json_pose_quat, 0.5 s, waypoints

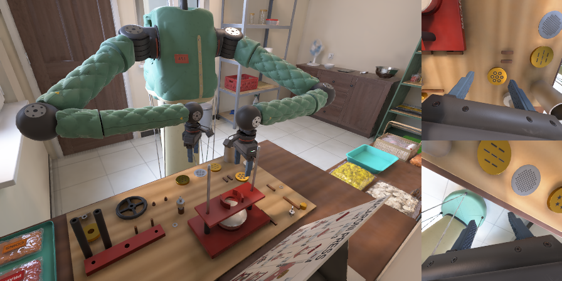R 427 -72 39, 0 0 -100, 81 -58 0, 68. L 634 65 82, 1 0 -100, -100 -1 -1, 73. Base. Camera 1212 -306 571, -81 33 -49, 36 93 3
{"right": {"position": [0.427, -0.072, 0.039], "rotation": [0.002, -0.890, -0.456, -0.002], "gripper": 0.068}, "left": {"position": [0.634, 0.065, 0.082], "rotation": [0.003, -0.709, 0.705, -0.001], "gripper": 0.073}, "base": [0.000, 0.000, 0.000]}

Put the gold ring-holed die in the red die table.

{"right": {"position": [0.428, -0.072, 0.039]}, "left": {"position": [0.614, 0.081, 0.033], "rotation": [0.003, -0.735, 0.678, -0.001]}}
